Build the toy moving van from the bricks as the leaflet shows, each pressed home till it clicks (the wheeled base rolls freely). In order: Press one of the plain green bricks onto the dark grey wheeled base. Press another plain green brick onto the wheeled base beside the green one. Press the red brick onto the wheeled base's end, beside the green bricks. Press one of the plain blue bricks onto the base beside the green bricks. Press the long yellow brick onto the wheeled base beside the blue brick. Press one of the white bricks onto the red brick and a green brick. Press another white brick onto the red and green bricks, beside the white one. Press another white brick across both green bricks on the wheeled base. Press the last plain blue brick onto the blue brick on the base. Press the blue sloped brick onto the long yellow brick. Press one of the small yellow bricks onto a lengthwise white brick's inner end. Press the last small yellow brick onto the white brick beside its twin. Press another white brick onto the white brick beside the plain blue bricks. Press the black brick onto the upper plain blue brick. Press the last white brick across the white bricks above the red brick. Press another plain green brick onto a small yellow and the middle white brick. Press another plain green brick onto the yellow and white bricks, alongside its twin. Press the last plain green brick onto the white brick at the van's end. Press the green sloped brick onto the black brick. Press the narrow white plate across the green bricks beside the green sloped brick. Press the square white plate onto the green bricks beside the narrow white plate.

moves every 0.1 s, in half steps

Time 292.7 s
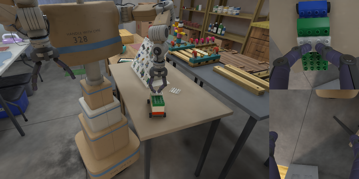C533 R416575385500600500583500556126t500426646i500574647e364487385 L528617426499600501600501500006t500510646i500488648e540524473

L501502502
L501500502
L498500504
L496500505
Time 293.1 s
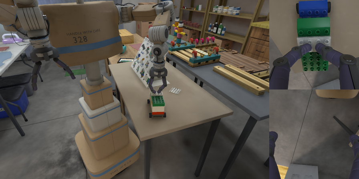C533 R416575386500600500583500556126t500426646i500574647e364487385 L528618426499600501600501500006t500510646i500488648e540524473

L498500504
L499504503
L499512503
L499522503
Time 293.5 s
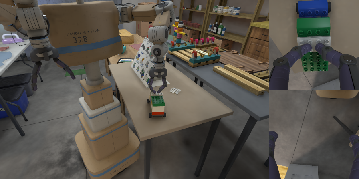C533 R416575386500600500583500556126t500426646i500574647e364487385 L528618426499600500600501500006t500510646i500488648e540525473

L500528504
L500526504
L499516507
L500508509
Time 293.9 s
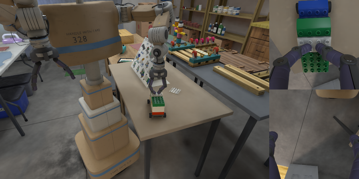C533 R416575385500600500583500556126t500426646i500574647e364487385 L528619426499600500600501500006t500510646i500488647e540526473

L501506506
hold
hold
L501504506t500484492i500525487
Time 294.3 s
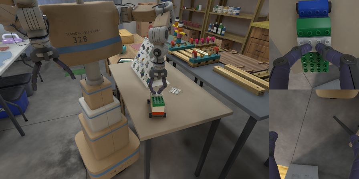C533 R416575385500600500583500556126t500426646i500574647e364487385 L528619426499600500600501500006t500510646i500488647e540525473

L500500504t500492496i500514493
L500498504t500503499i500501498
Lt500506500i500496499
L501488506t500507500
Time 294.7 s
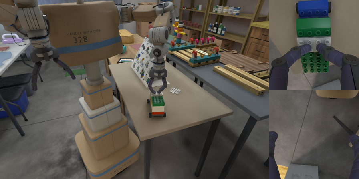C533 R416575385500600500583500556126t500426646i500574647e364487385 L528619426499600501600501500010t500513646i500486646e540525473

L505472509t500507501i500495500
L517466522500504500500t500502500i500498500
L537474548500508500500
L555490568500516500500
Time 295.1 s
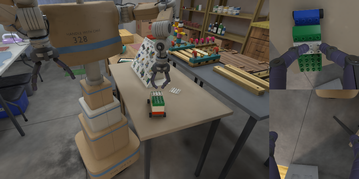C533 R416575385500600500583500556126t500426646i500574647e364487385 L534613433499600500600501495017t500517646i500483646e544522479

L568506583500524500500t500499500
L568524583500530500500
L565540583500534500500
L563550579500536500500
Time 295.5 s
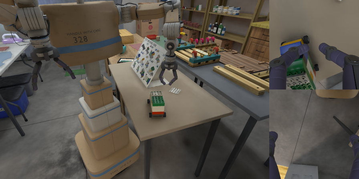C533 R416575386500600500583500556126t500426646i500574647e364487385 L548620450499600500596501472016t500517646i500483646e554523495

L561552576499536498500
L561554576499536498500
L559554577499532498500
L557556571499528498500
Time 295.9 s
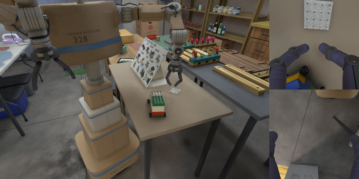C533 R416575386500600500583500556126t500426646i500574647e364487385 L562633466499600500586500450016t500516646i500483646e558529509

L547558558499522498500
L534554543500514500500
L515540522
L502526508501502497500
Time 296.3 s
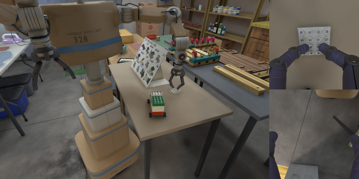C533 R416575386500600500583500556126t500426646i500574647e364487385 L568644474499600500582501442016t500516646i500483646e559535513

L498510501
hold
hold
L497502499
L497508499t500495500i500504500
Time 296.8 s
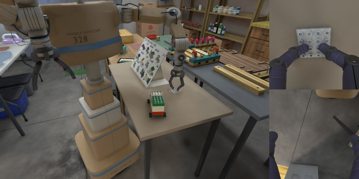C533 R416575386500600500583500556126t500426646i500574647e364487385 L568645474500600500581500442016t500516646i500483646e559536512

L496508500e498514497
Lt500495500i500504500e499514503
L498500501t500495500i500505500
Lt500495500i500505500
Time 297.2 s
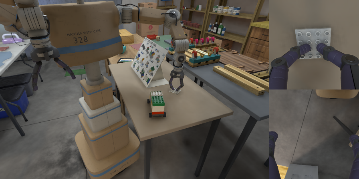C533 R416575386500600500583500556126t500426646i500574647e364488386 L568646474500600500581500442010t500512646i500486647e559539513

L498498501t500494500i500506500
L498496501t500494499i500501499
L497484499t500495498i500507497
L493468495t500490494i500517492
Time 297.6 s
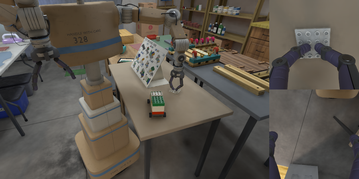C533 R416575386500600500583500556126t500426646i500574647e364488386 L568646474500600500581500442006t500509647i500486648e559538513

L485448481500494500500t500486492i500525488
L474436466500490500500t500491495i500517493
L460430445500484500500t500491496i500515493
L450428427500478500500t500490495i500518492
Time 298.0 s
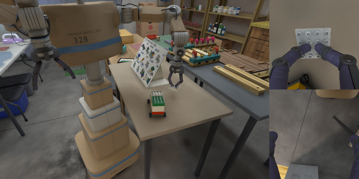C533 R416575386500600500583500556126t500426646i500574647e364487386 L564635468500600500584500446006t500509646i500487647e559532511

L446426420500474500500t500488494i500520491
L443424420501472502500t500486493i500523489
L445430423501470502500t500484492i500525487e475464427
L442434418500468500500t500483491i500527486e465458418
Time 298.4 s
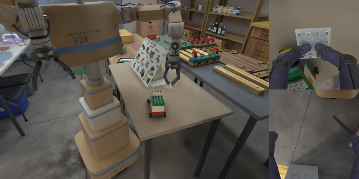C533 R416575386500600500583500556126t500426646i500574647e364487385 L552617448500600500594500467006t500509646i500487647e555525497

L439452413500468500500e454464411
L436468407500470500500e440476403
L434478404500472500500t500485492i500524488
L433484407500476500500t500487494i500521490
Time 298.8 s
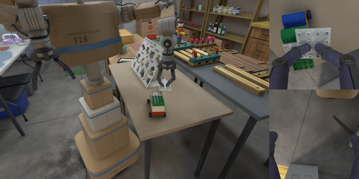C533 R416575386500600500583500556126t500426646i500574647e364487385 L540610431500600500599500486006t500509646i500487647e543519478

L441498421498482501500t500492496i500514494
L452512435498486501500
L475522464t500491496i500515493
L490524487t500492496i500514494
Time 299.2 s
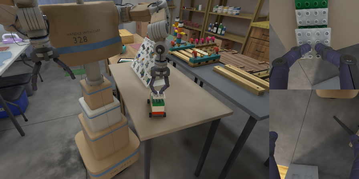C533 R416575385500600500583500556126t500426646i500574647e364487386 L528612414500600501600500499006t500509646i500487647e531523465

L498516501
hold
hold
hold
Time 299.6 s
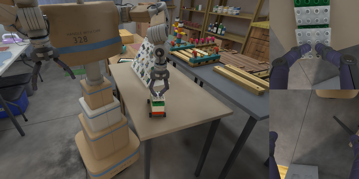C533 R416575385500600500583500556126t500426646i500574647e364487386 L528614413500600500600500499006t500509646i500487647e530525464

L499498503
L500500504500498500500
L499508507
L500514509499500503500
L500514509
